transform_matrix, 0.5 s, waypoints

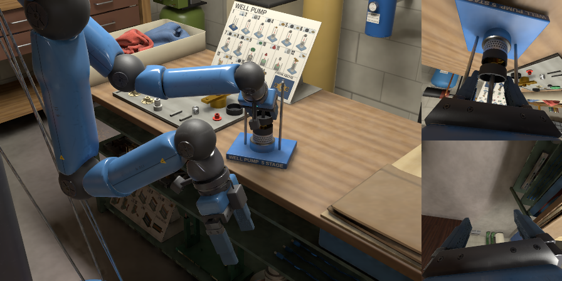R 293 -495 134, 24 -27 -93, 75 66 0, 94. L 635 -53 137, 50 45 -74, -67 74 0, 57. Base. Camera -105 -1170 794, 40 78 -49, 89 -46 -2
right matrix: -0.618 0.748 0.241 0.293 0.697 0.664 -0.272 -0.495 -0.364 0.000 -0.932 0.134; gripper: 0.094
left matrix: -0.546 -0.673 0.499 0.635 -0.497 0.740 0.454 -0.053 -0.674 0.000 -0.738 0.137; gripper: 0.057
base: 0.000 0.000 0.000

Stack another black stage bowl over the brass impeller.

right matrix: -0.619 0.748 0.241 0.293 0.697 0.664 -0.272 -0.495 -0.364 0.000 -0.932 0.134
left matrix: -0.552 -0.673 0.492 0.635 -0.499 0.740 0.452 -0.053 -0.668 0.004 -0.744 0.123; gripper: 0.072
